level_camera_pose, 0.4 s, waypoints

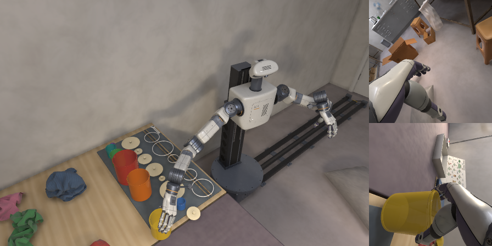R -130 1127 676, -59 77 -22, 31 -4 -95, 96, tips 15 -11 122, 21 108 123, 4 107 124, -12 104 122, -28 102 103. L 853 1065 1240, 0 100 0, -46 0 89, 96, tips 15 12 123, 21 -106 124, 4 -106 125, -13 -107 122, -28 -104 102. Base. Camera 1253, -1 62 78, 100 2 0
R467782419441577478531496405096t500500500i500500500m500500500r500500500l500500500 L713766560500600500454500589096t500500500i500500500m500500500r500500500l500500500 B500500500

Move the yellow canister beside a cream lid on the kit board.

R461778444449579467532482407088t499514503i499487504m500497500r500500499
